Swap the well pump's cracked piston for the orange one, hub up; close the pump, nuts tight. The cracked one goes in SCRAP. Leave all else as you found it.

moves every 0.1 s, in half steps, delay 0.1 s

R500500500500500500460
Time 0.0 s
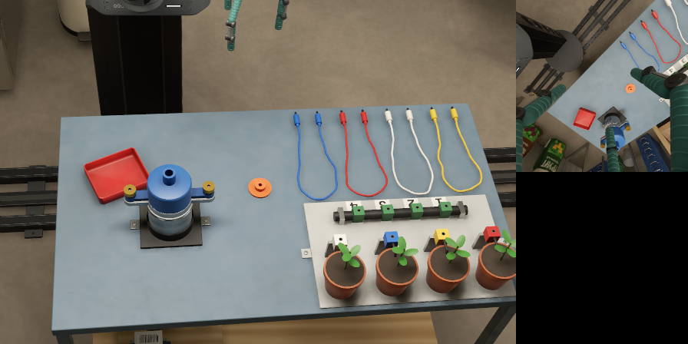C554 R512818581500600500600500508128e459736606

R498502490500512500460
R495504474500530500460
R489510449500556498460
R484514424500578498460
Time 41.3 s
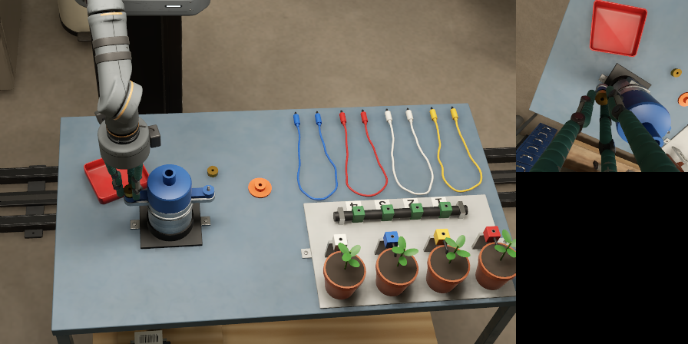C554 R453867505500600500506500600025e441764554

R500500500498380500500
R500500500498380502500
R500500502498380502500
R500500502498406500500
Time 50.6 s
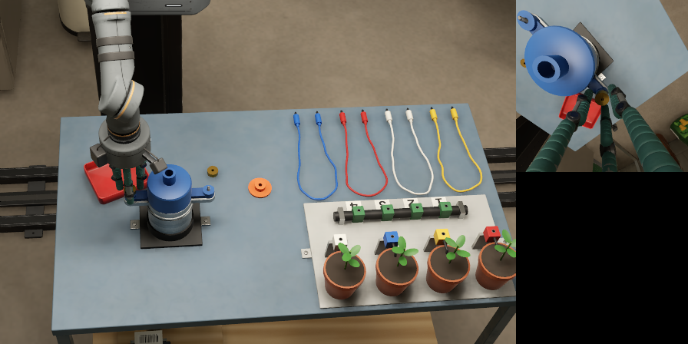C554 R454866505500600500501500400034e444761554

hold
hold
hold
hold
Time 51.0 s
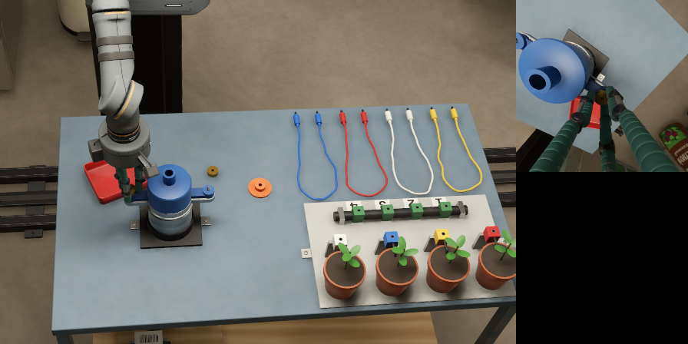C554 R454866505500600500489500401025e444761554

R500500500500500500492
R502500500500492500500
R502500500500450500500
R502500500500404500500
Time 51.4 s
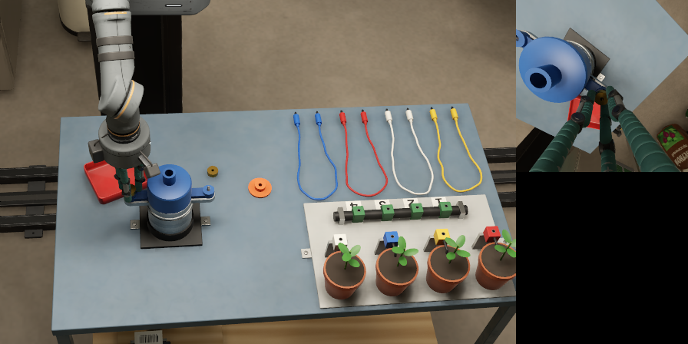C554 R454866505500600500496500400025e444761554

R500500500500382500500
R500498500500380500500
R500498500500380500500
R500498500500378500500e489508504
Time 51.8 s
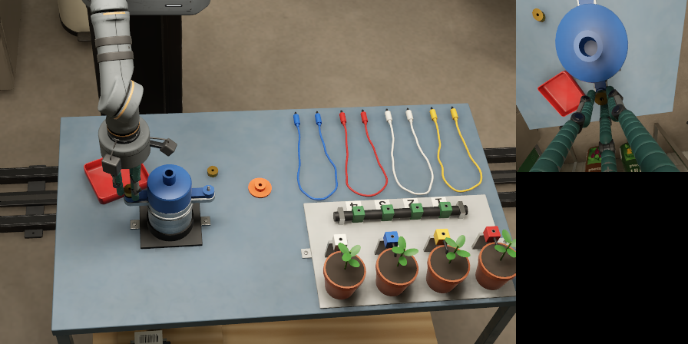C554 R454866505500600500573500431025e443762554

R500498500498378500500
R500498500498380500500
R500498500498380502500
R500498500498378502500
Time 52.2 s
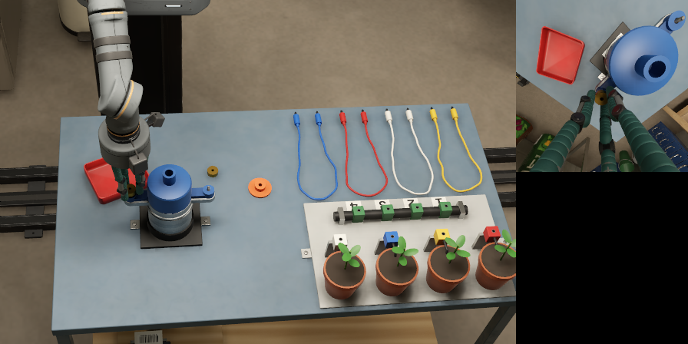C554 R454866505500600500599500514025e442763554

R500496500498378500500
R500496500500380500500
R500496500498378502500
R500496498498380500500
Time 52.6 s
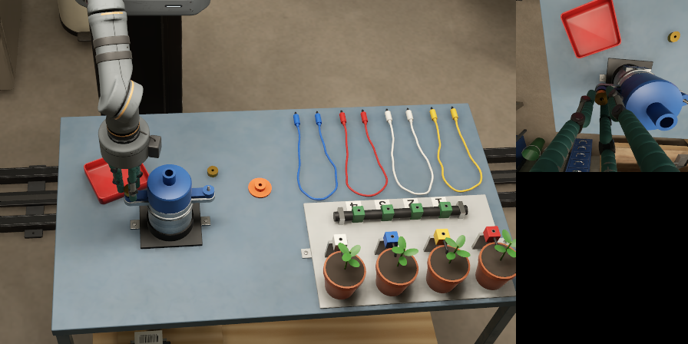C554 R454866505500600500550500587025e441764554

R500496498498380500500
R500496498498378500500
R500496498498378500500
R502496498498380500500
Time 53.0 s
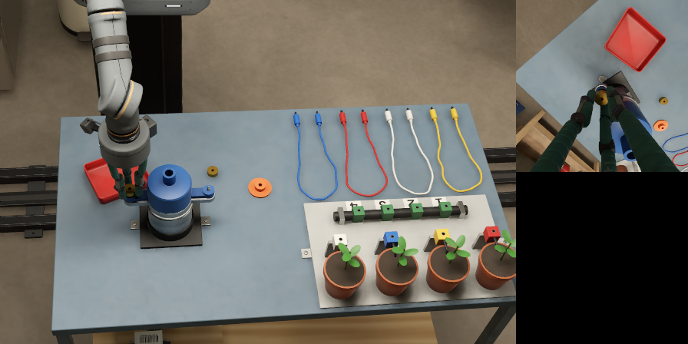C554 R454866505500600500463500593025e440764555

R502494498498380500500
R502494498498386500500
R502496500498428500500
hold
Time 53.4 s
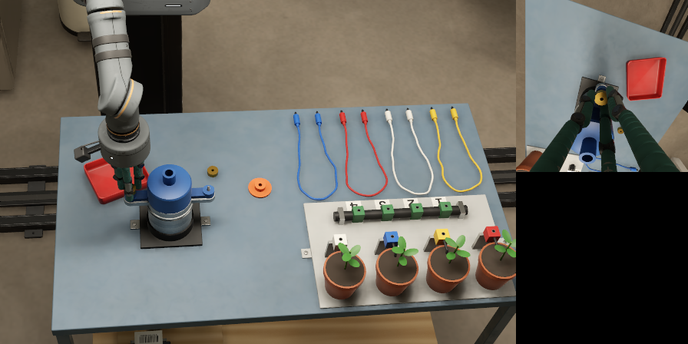C554 R454865505500600500407500536025e440764555

R500502500500496500500
hold
hold
R500494500
R500486500
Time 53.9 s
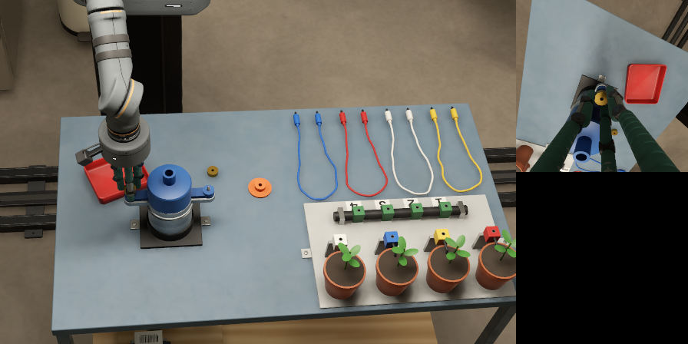C554 R454865505500600500405500531025e440764555

R500478500
R500472500500502500500
R492468501500512500500
R480468502500526500500
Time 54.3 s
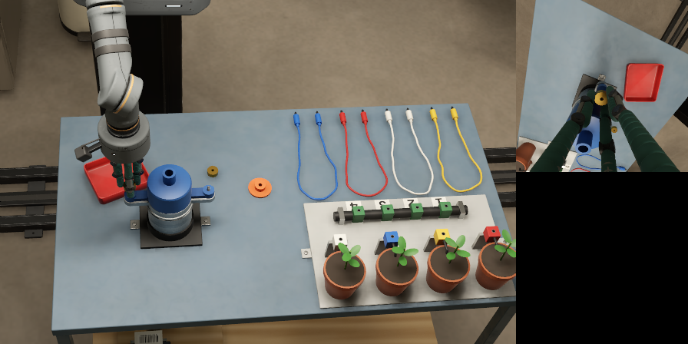C554 R454862505500600500405500531025e440762556

R459478499500544500500
R439494501502556500500
R425522499502560500500
R418546499500562500500
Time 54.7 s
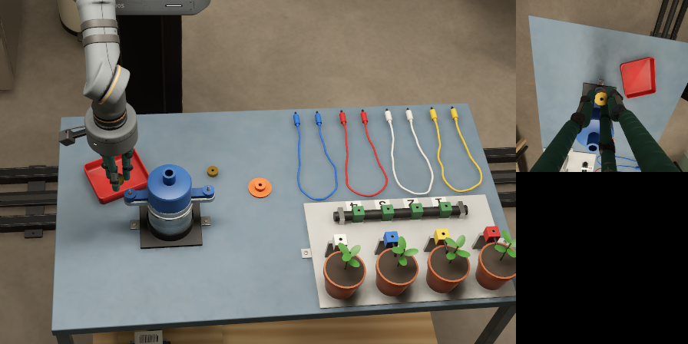C554 R446857505500600500419500558025e435760558

R427566501500562500500e453528488
R437578501498562500500
R451588501498562500500
R465592498498560500500
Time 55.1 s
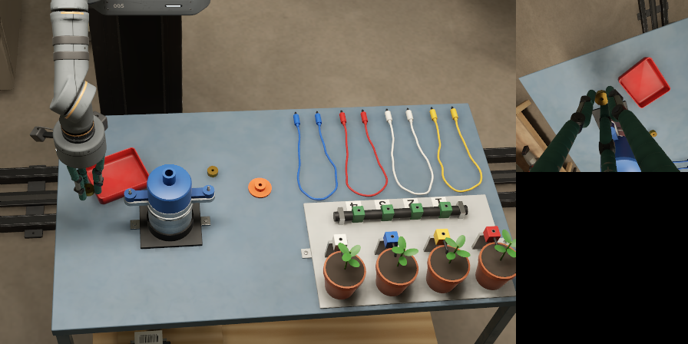C554 R430870505500600500454500589025e426766555

R475596498500562500500
R482592499500560500500
R490576500498548500500
R496558501498534500500
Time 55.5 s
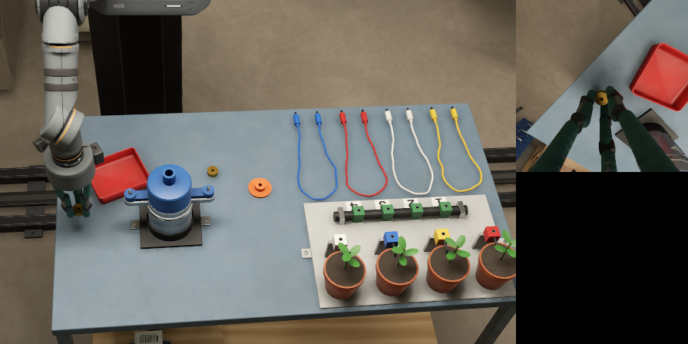C554 R424890505500600501498499600025e422777548

R500534500498518500500
R502520500
R502508500
R500502500
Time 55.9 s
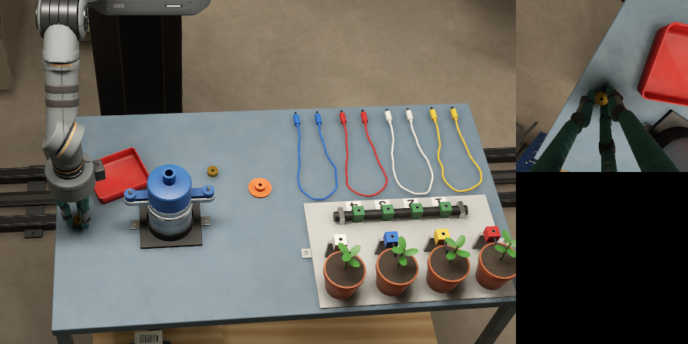C554 R423900505500600500514500599025e422783545

hold
hold
R500502500500500500510
hold
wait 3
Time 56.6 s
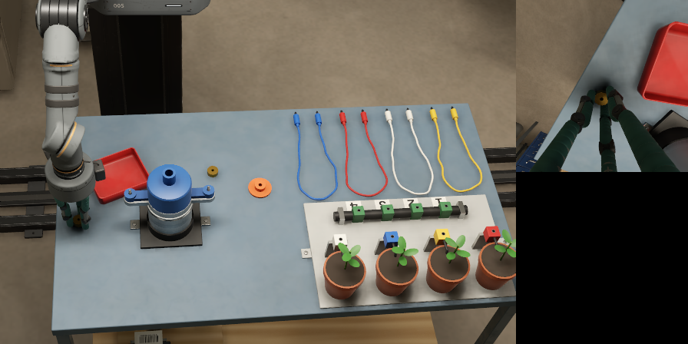C554 R423900505500600499514501599025e422783546

hold
hold
hold
R500496500
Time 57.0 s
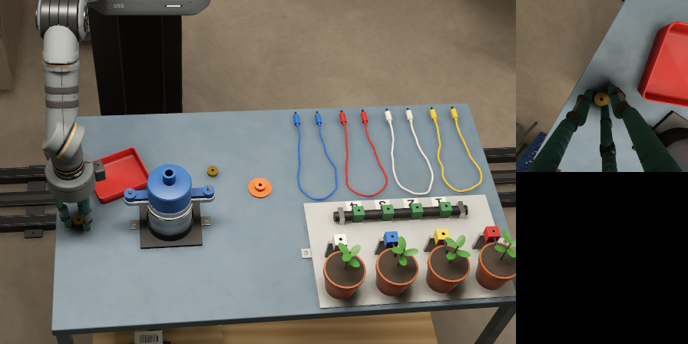C554 R423900505500600500514500599035e422783545

R500488500
R500476500
R500464500
R502450502502504500507
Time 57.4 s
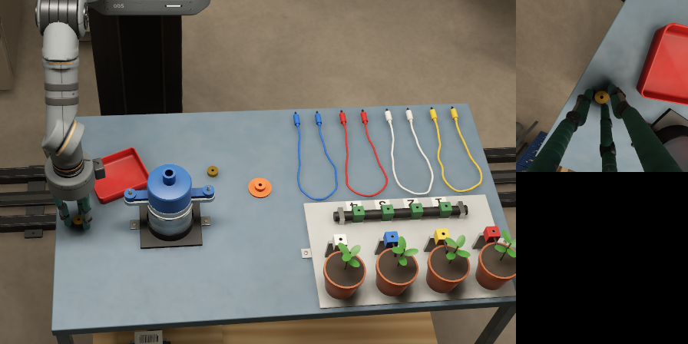C554 R423897505500600499514501599035e422781546

R506434501502508500500
R514418499500512500500
R525406502500516500500
R537404503502520500500
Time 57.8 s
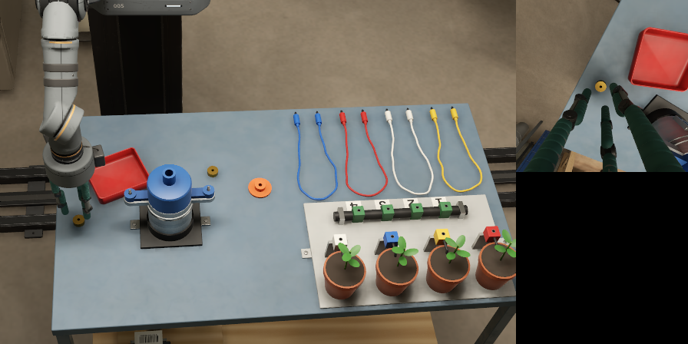C554 R424883505500600499519501598042e423772551

R551406503502522500500
R564412503502522500500
R572420503502522500500
R580430504500522500500
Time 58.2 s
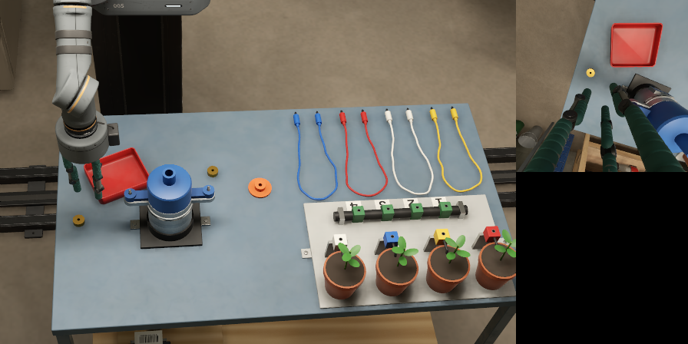C554 R433865505500600499532500595042e429761557

R586438503500522500500
R592446504502520500500
R596452505502520500500
R596466505502522500500
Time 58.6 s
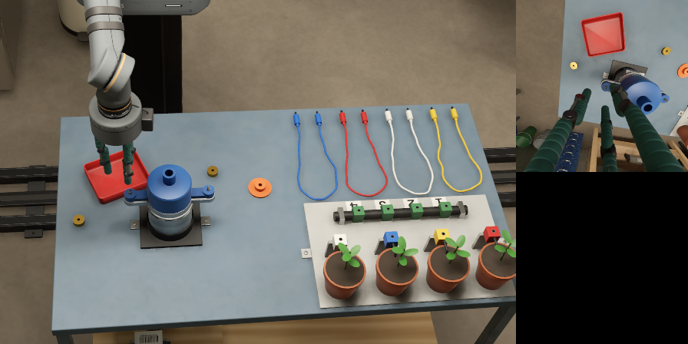C554 R453849506500600499549500587042e440756561

R592478504500522500500
R574494503500518500500
R547508502500514500500
R522512500500510498500
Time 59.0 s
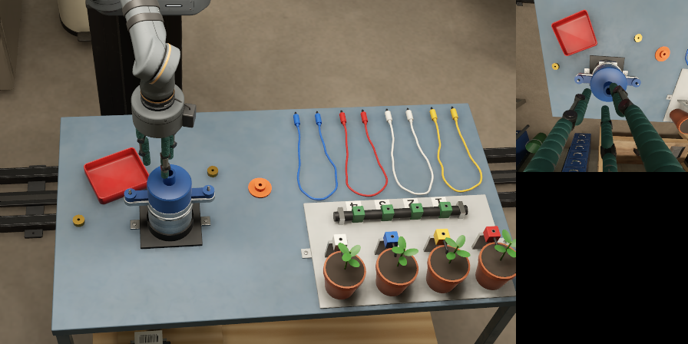C554 R472843507499600500562501579042e452756561

R508508501
hold
hold
hold
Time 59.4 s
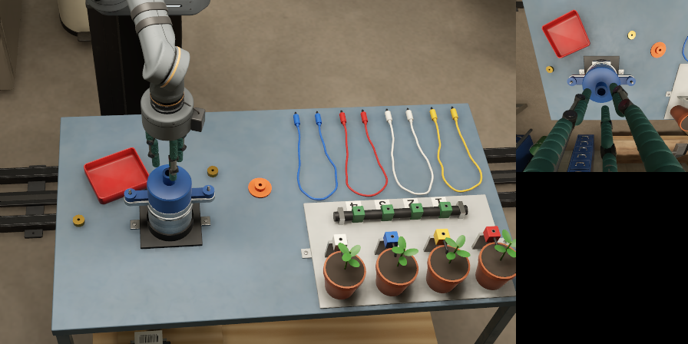C554 R475845507500600500565500576042e454757560

R498514500
R498528500
R498540500
R500544500
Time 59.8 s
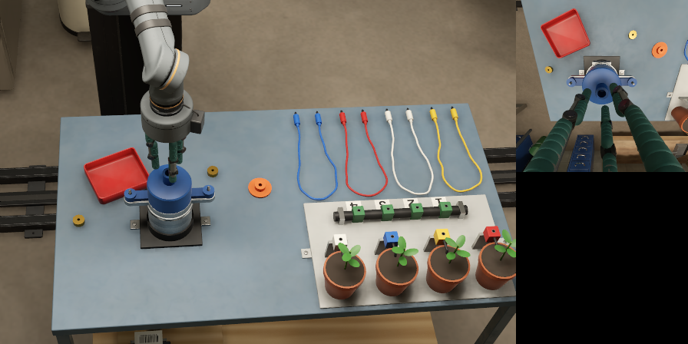C554 R475848507500600500565500576042e454757560

R500536500e498518488
R500524500500500500500
hold
hold
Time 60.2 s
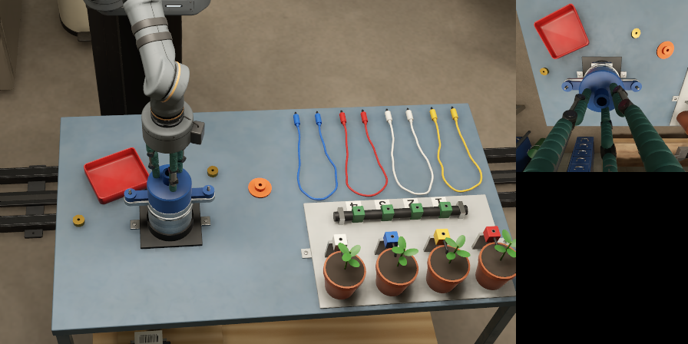C554 R475856507500600500565500576042e454761558

hold
R500502500500500500478
hold
hold
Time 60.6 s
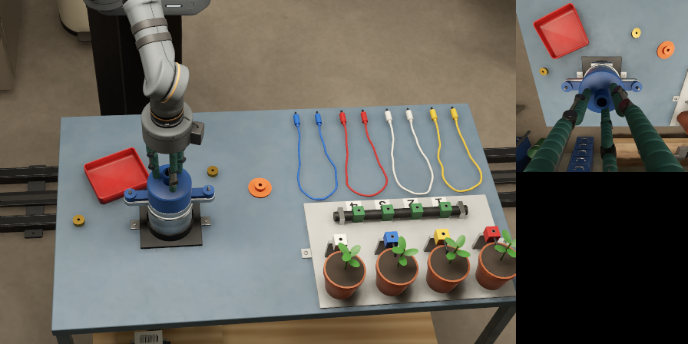C554 R475856507500600500565500576041e454761558

hold
hold
hold
hold
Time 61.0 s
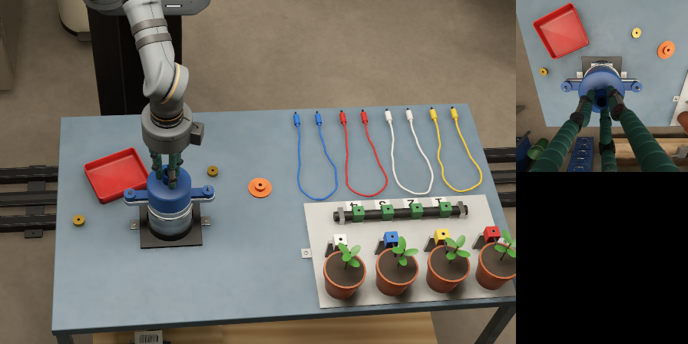C554 R475856507500600500565500576026e454761558

hold
R500500500500500500490
hold
hold
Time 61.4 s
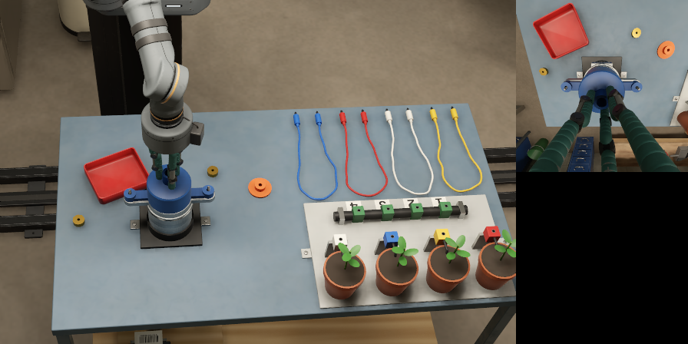C554 R475856507500600500565500576026e454761558

hold
hold
R500494500
R500486500
R500476500
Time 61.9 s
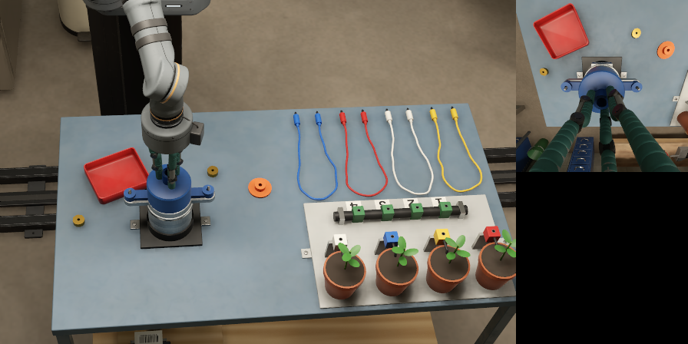C554 R475856507500600500565500576026e453761558

R500468502
R500458500
R500454500
R500454500
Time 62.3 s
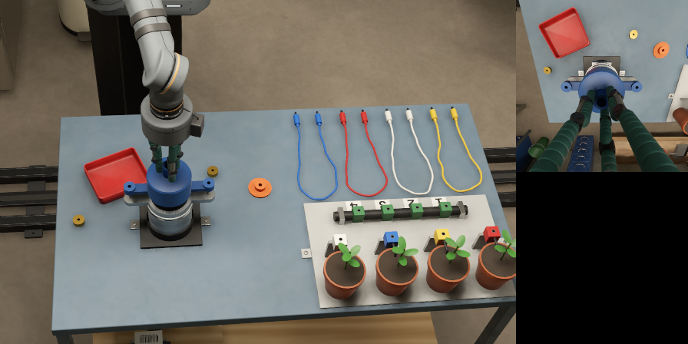C554 R475848507500600500565500576026e453758559

R503454504
R509460515500504500500
R522468531500508500500
R541478556500512502500
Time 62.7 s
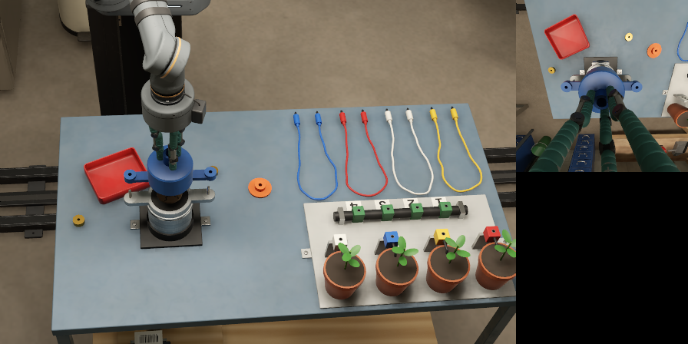C554 R476840509500600500567500574026e453755562

R555488579500516502500
R563500592500516500500
R564508594502516500500
R561518591504518499500
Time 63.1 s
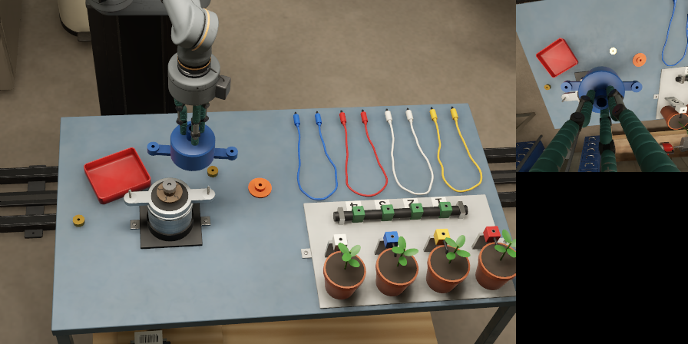C554 R488838526500600499575501566026e457749573

R563528588502518500500
R563538588502516500500
R560546587502516500500
R555556581502518498500
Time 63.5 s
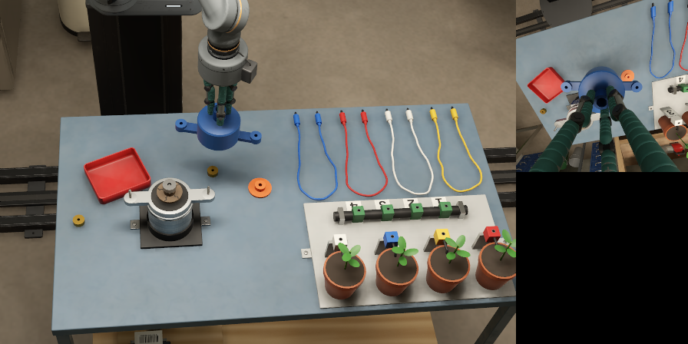C554 R501846545499600500583501556026e463746581

R550564574502518498500
R544574565502518500500
R539584556500518500500e555532502
R532594543500518500500e558546494
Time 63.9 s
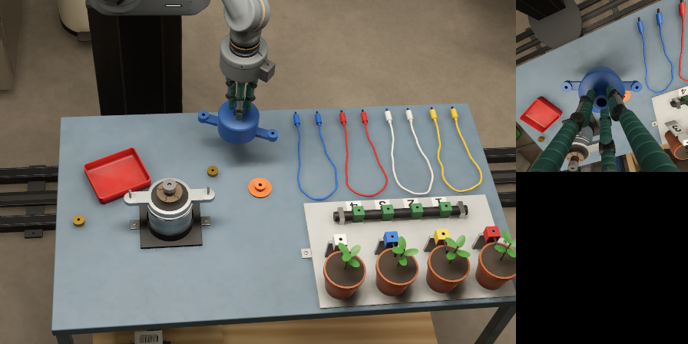C554 R512861560500600500589500545026e473748585

R522596531502516500500
R511584516502514498500
R503566508500510498500
R500540500
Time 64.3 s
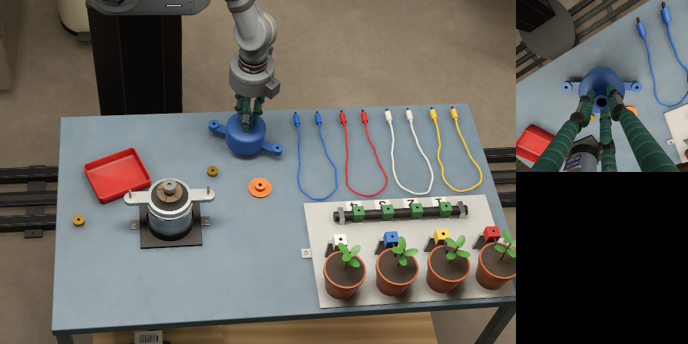C554 R517881566500600500594500534026e485758583

R498522500500502500500
R500508498
hold
hold
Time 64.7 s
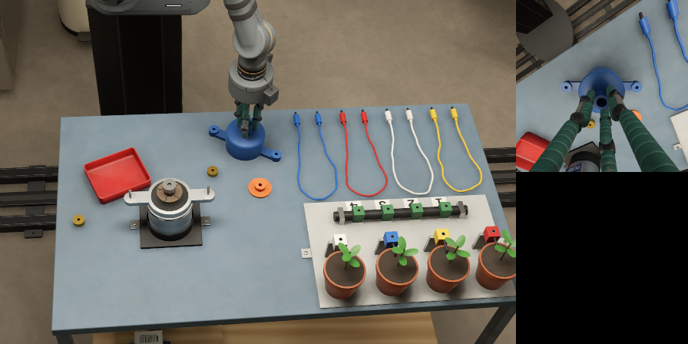C554 R516885566500600500594500533026e488762581

R500504500500500500516
hold
hold
hold
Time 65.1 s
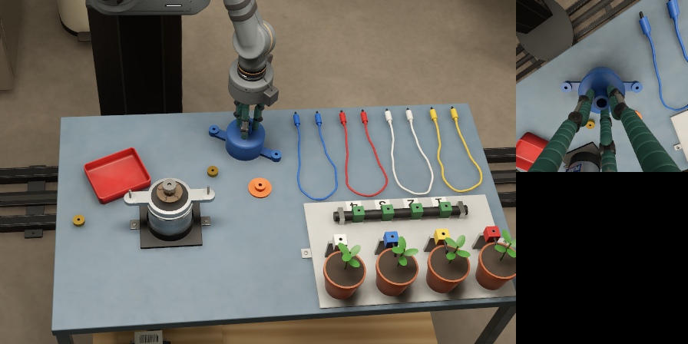C554 R516885566500600500594500533034e488762581

hold
hold
R500494498
R500482498
R500466500500512500500
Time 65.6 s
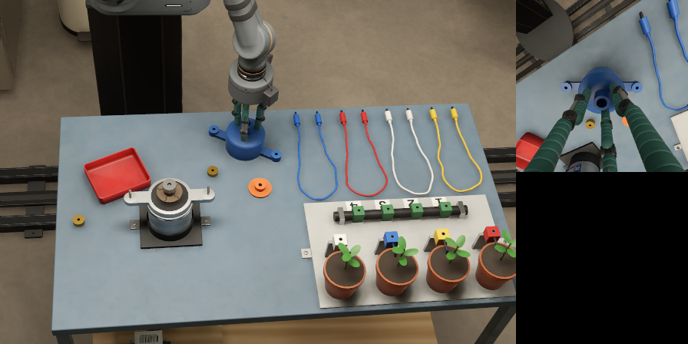C554 R516885566500600500594500533042e488762581

R500452502500532500500
R495442495500556500497
R486434480500582500497
R473434462502598500497
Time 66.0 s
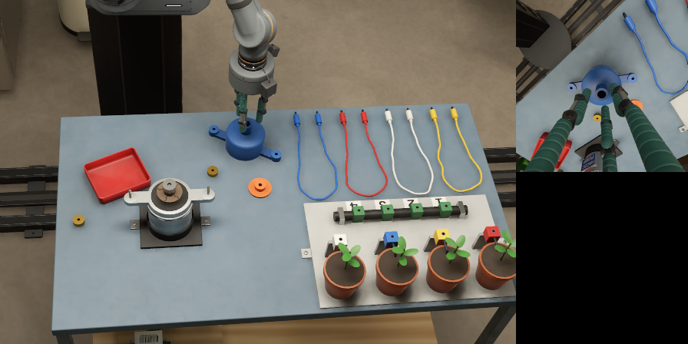C554 R516875566500600500599500510042e483756584

R459438442502602500500
R450446426500602502500
R444454417500602502500
R442462415500602500500
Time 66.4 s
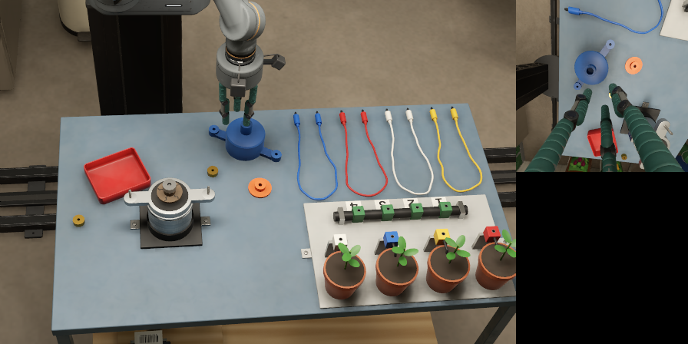C554 R508862554500600500580500440039e472749581

R440468413500602500500
R438472414500602502500
R439478411500602502500
R439484411498602500500
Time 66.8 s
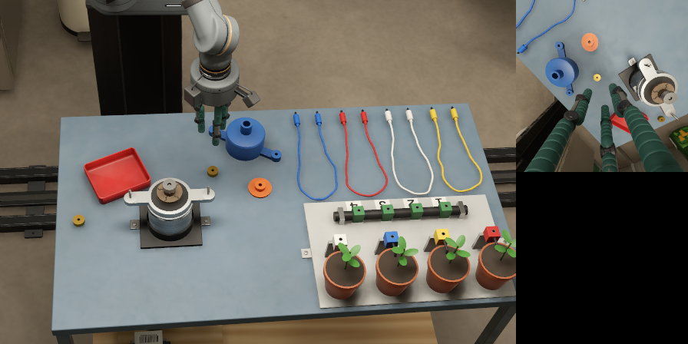C554 R495854536500600501515501401039e464749575

R439488409498602500500
R440494413498600500500
R445502419498600502500
R456510437500590502500
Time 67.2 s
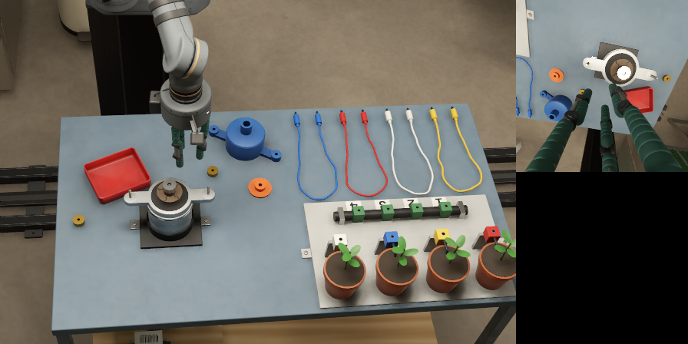C554 R482851517501600500442501418039e459753565

R472518460498570500500e489524472
R486516480498542500500
R497506492498518500500
hold
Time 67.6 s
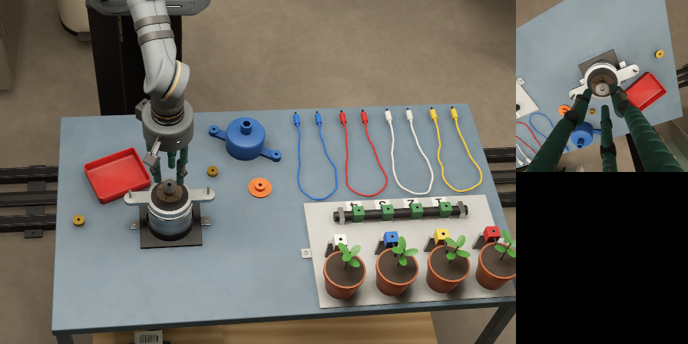C554 R475854507500600501409500459039e456758558

hold
hold
R500514500500502500500
R500526500500506500500
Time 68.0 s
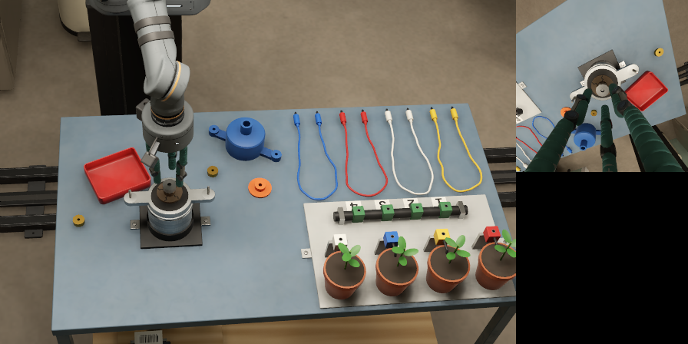C554 R475854507500600500408500461039e456758558

R502536500500510500500
R502538500500512500500
R500532500
R498522500
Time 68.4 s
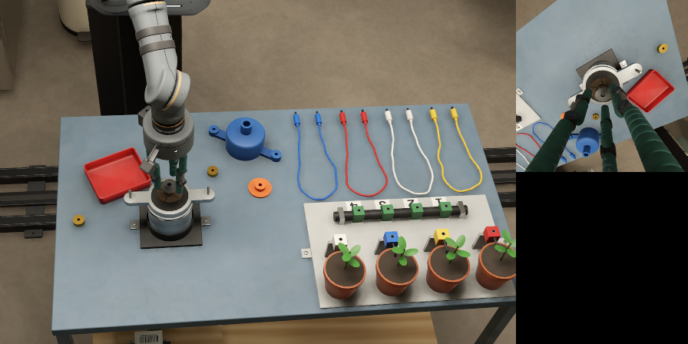C554 R475861507500600500406500467039e457761556

R500510500
hold
hold
R500500500500500500483
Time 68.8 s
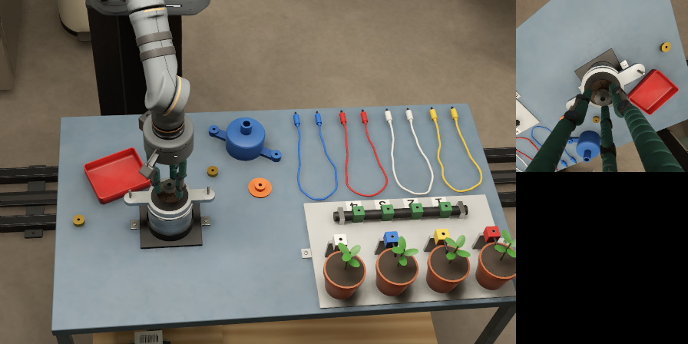C554 R475864507500600500405500468039e458762555

hold
hold
hold
hold
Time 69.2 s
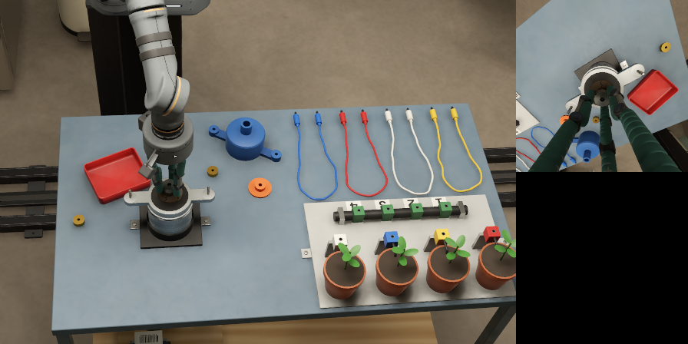C554 R475864507500600500405500468028e458762555

hold
hold
R502500502500500500492
hold
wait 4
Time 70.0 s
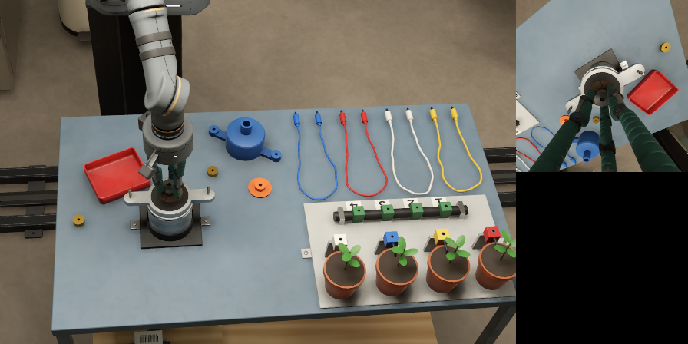C554 R475864507500600500405500468027e458762555

hold
hold
R502500502500450500500
R502498500500402500500
R502498500500382500500
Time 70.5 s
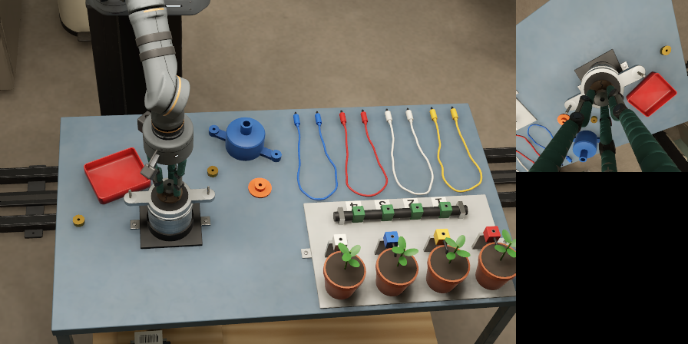C554 R475864507500600500407500464027e457762555

R502498500500380500500
R502498500500380500500
R502498500498380500500
R502498500498378500500
